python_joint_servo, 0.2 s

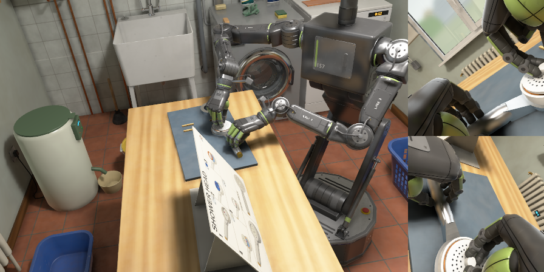R joints 77 74 -86 122 55 -58 47, 453 -283 917, 0 -2 -100, 98 19 0, 7, tips 15 34 124, 24 56 125, 6 55 125, -10 43 56, -22 41 51. L joints 44 1 -68 94 -6 -61 53, 507 -171 897, 43 -24 -87, -76 42 -49, 19, tips 15 -29 124, 21 -62 126, 4 -63 125, -13 -62 122, -27 -58 110. Torso joints 408. Base. Camera 1352 601 1766, -54 -60 -58, -69 72 -10
right.servo_j([1.338, 1.284, -1.496, 2.136, 0.965, -1.013, 0.816])
right.gripper.move(0.007)
right.move_thumb(0.015, 0.034, 0.124)
right.move_index(0.024, 0.056, 0.125)
right.move_middle(0.006, 0.055, 0.125)
right.move_ring(-0.010, 0.043, 0.056)
right.move_little(-0.022, 0.041, 0.051)
left.servo_j([0.772, 0.022, -1.187, 1.635, -0.113, -1.059, 0.923])
left.gripper.move(0.019)
left.move_thumb(0.015, -0.029, 0.124)
left.move_index(0.021, -0.062, 0.126)
left.move_middle(0.004, -0.063, 0.125)
left.move_ring(-0.013, -0.062, 0.122)
left.move_little(-0.027, -0.058, 0.110)
torso.move(0.408)
base.move(0.000, 0.000, 0.000)

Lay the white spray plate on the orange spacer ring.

right.servo_j([1.338, 1.283, -1.496, 2.134, 0.965, -1.011, 0.815])
right.gripper.move(0.000)
right.move_thumb(0.015, 0.045, 0.121)
right.move_index(0.023, 0.049, 0.123)
right.move_middle(0.006, 0.051, 0.123)
right.move_little(-0.021, 0.041, 0.051)
left.servo_j([0.770, 0.023, -1.187, 1.631, -0.112, -1.056, 0.925])
left.gripper.move(0.004)
left.move_thumb(0.016, -0.054, 0.115)
left.move_index(0.020, -0.045, 0.119)
left.move_middle(0.004, -0.052, 0.120)
left.move_ring(-0.013, -0.061, 0.122)
